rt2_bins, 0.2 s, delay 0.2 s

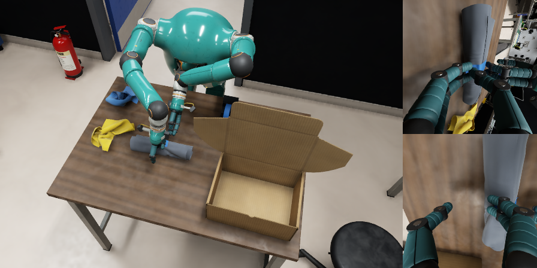R 664 -2 71, 15 -8 -99, -99 -1 -15, 64, tips 0 -41 146, 12 40 147, -12 40 147. L 537 19 57, 81 0 -58, 58 -1 81, 0, tips 0 6 146, 12 -4 146, -12 -2 145. Base. Camera 1329 351 1184, -58 -14 -80, -25 97 1

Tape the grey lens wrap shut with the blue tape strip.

0 128 128 128 128 128 128 126 128 128 128 128 128 128 128 128 128 130 125 121 130 130 128 255 128 128 128 128 128 128 128 128 128 128 128 128
